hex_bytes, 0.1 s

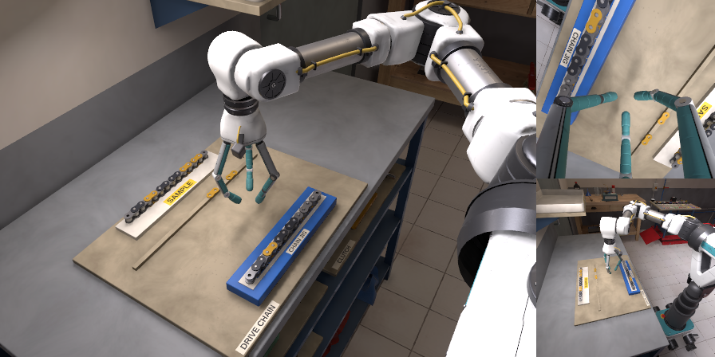R -57 621 676, 1 100 -1, -84 1 54, 33, tips 0 -23 199, 20 11 200, -20 12 200. Base. Camera 694, -2 65 76, 100 3 0

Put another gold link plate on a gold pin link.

7EA91E8388027FF80ECED800800800800800800800800800800800800
